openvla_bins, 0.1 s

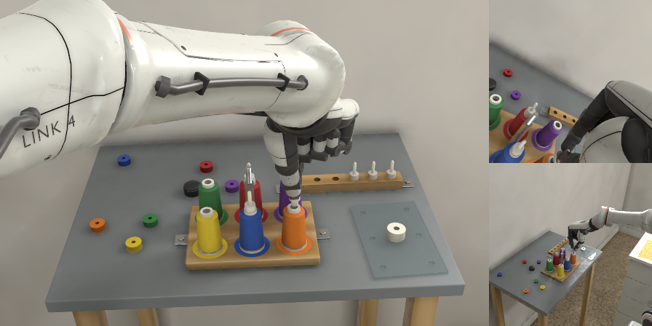R 72 28 847, 7 78 63, 22 -62 75, 0, tips 22 58 176, 23 79 177, 9 64 89, -14 61 80, -31 59 72. Camera 627, -5 -83 -55

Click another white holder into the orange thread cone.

128 129 129 127 128 129 0 128 128 128 128 128 128 128 128 128 128 128 128 128 128 128
